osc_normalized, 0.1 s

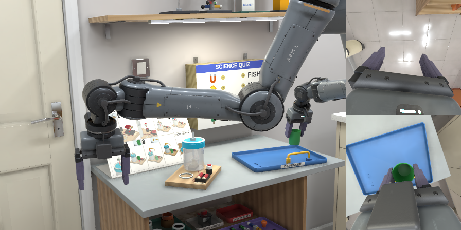R 211 -610 122, 23 -33 -91, -81 -58 1, 53. L 526 394 228, 11 -12 -99, -78 -63 -1, 94. Base. Camera -10 1195 570, 39 -90 -20, -92 -39 -4

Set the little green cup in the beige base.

[-0.021, 0.158, 0.042, 0.000, 0.000, 0.000, -0.10, 0.000, 0.000, 0.000, 0.000, 0.000, 0.000, -1.00, 0.000, 0.000, 0.000]
